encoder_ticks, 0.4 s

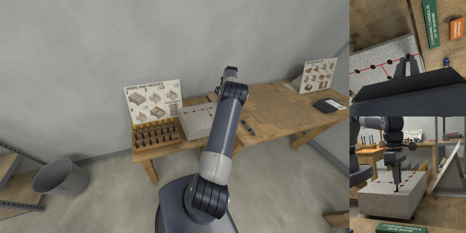R joints 36 63 33 0 84 -35, 580 -382 133, 1 0 -100, -2 -100 0, 14. Torso joints 494. Base. Camera 18 130 699, 65 -18 -74, -27 -96 0
2461,2764,2423,2049,2999,1649,14,494,0,0,2048

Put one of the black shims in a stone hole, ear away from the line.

2461,2782,2444,2049,2959,1650,0,494,0,0,2048
